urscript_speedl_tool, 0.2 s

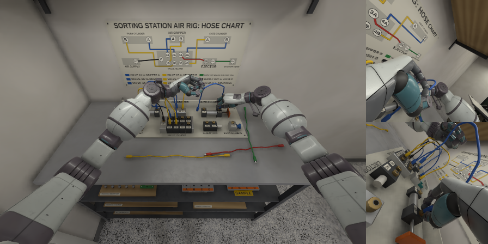R 247 594 739, -30 83 47, -92 -38 10, 0, tips 19 52 151, 35 75 156, 7 61 152. L 102 392 616, 92 20 -33, -37 21 -91, 0, tips 24 -48 134, 28 -66 136, 9 -56 79. Base. Head 0 45. Camera 666, 0 71 71, 100 0 0

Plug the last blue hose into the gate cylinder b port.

speedl(in_tool([0.001, 0.000, 0.002, 0.00, 0.00, 0.00]), a=5) # right
rq_move(255) # right
set_thumb([0.000, 0.000, 0.000]) # right
set_index([0.000, 0.000, 0.000]) # right
set_middle([0.000, 0.000, 0.000]) # right
speedl(in_tool([0.000, 0.000, 0.000, 0.00, 0.00, 0.00]), a=5) # left
rq_move(255) # left
set_thumb([0.000, 0.000, 0.000]) # left
set_index([0.000, 0.000, 0.000]) # left
set_middle([0.000, 0.000, 0.000]) # left
set_base([0.000, 0.000, 0.00])
set_head([0.00, 0.00])
